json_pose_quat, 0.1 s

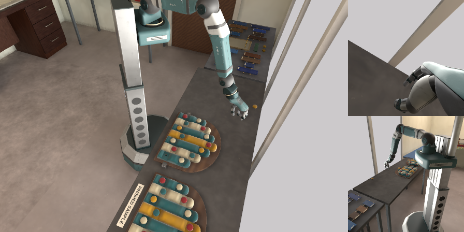R 414 -499 88, -1 0 -100, 56 -83 0, 23, tips 15 21 124, 15 73 126, 6 44 74. Base. Camera -189 -1177 997, 21 64 -74, 96 -29 2
{"arm": {"position": [0.414, -0.499, 0.088], "rotation": [0.001, -0.956, -0.295, 0.003], "gripper": 0.023, "thumb": [0.015, 0.021, 0.124], "index": [0.015, 0.073, 0.126], "middle": [0.006, 0.044, 0.074]}, "base": [0.000, 0.000, 0.000]}

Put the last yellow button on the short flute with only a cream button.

{"arm": {"position": [0.472, -0.469, 0.086], "rotation": [0.003, -0.941, -0.340, -0.002], "thumb": [0.015, 0.021, 0.125], "middle": [0.006, 0.043, 0.074]}}
